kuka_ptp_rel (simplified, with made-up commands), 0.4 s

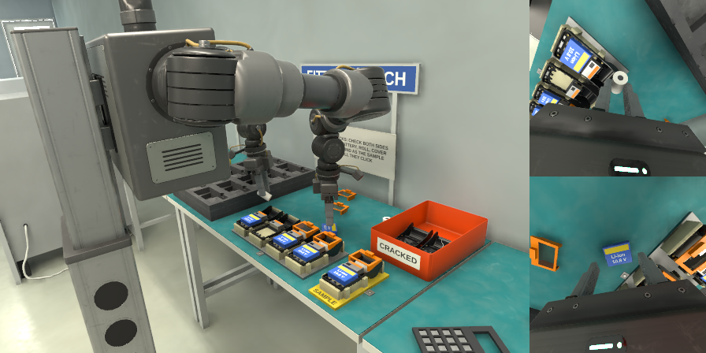R joints 82 -5 -112 73 -67 -1 25, 502 7 53, -1 0 -100, -59 -81 0, 69. L joints 91 32 -122 127 -57 -21 124, 393 200 102, 7 -11 -99, 81 59 -1, 22. Torso joints 695. Base. Camera -121 -793 553, 44 83 -34, 87 -49 -8

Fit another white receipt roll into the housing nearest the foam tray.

R: PTP_REL {A1 -0.22, A2 0.03, A3 -0.14, A4 -0.41, A5 0.24, A6 0.02, A7 -0.39}
L: PTP_REL {A1 -12.52, A2 16.15, A3 5.80, A4 -3.13, A5 23.80, A6 5.71, A7 -50.92}
L: GRIP(12.0)
